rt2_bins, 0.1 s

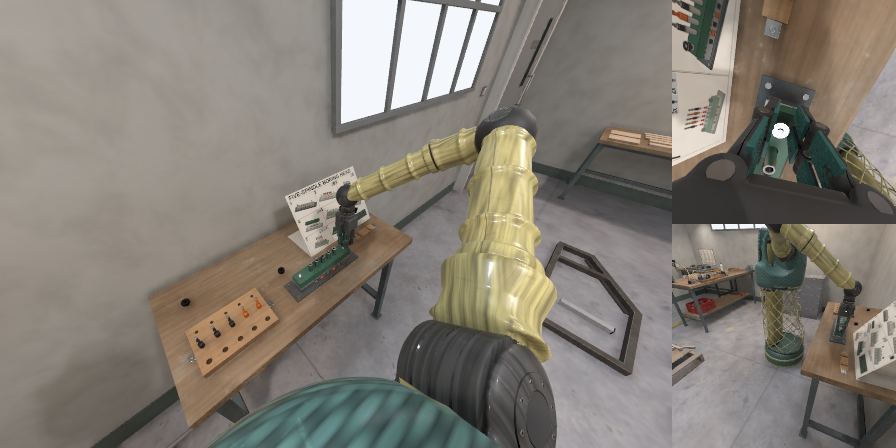R 615 -555 917, -1 1 -100, -100 -2 1, 22. Base. Camera 114 -58 1607, 57 -51 -64, -66 -75 0

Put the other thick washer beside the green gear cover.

0 128 128 122 128 128 128 255 128 128 128
